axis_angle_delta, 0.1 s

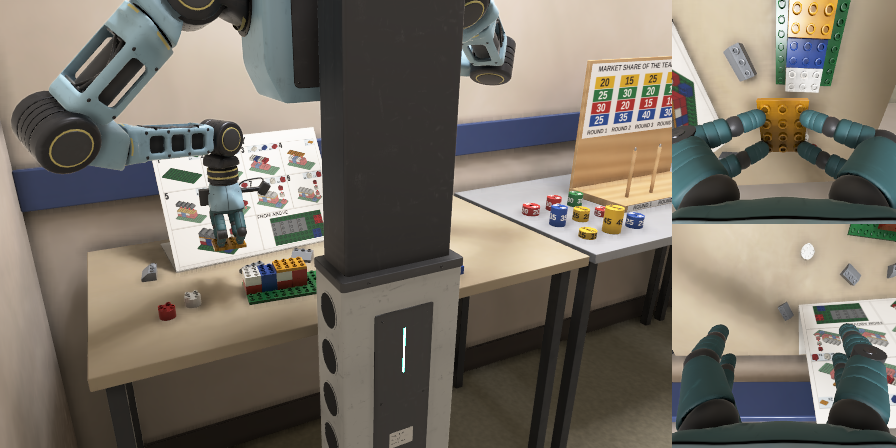R 367 -186 257, 0 0 -100, 0 100 0, 112, tips 19 -66 131, 19 66 131, -19 66 131, -19 -66 131. L 218 182 100, 0 0 -100, -100 8 0, 29, tips 19 21 109, 19 -24 109, -19 -23 109, -19 22 109. Base. Camera -775 386 510, 86 -38 -35, -41 -91 -2

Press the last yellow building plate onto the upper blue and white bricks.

right position: 0.0 0.0 0.0
left position: -2.5 -3.6 -1.2; rotation: -0.31 0.07 -0.95 1.6; gripper: 1.4; thumb: 0.0 -0.3 -0.2; index: 0.0 0.4 -0.2; middle: 0.0 0.5 -0.3; ring: 0.0 -0.4 -0.2
base: 0.0 0.0 0.0
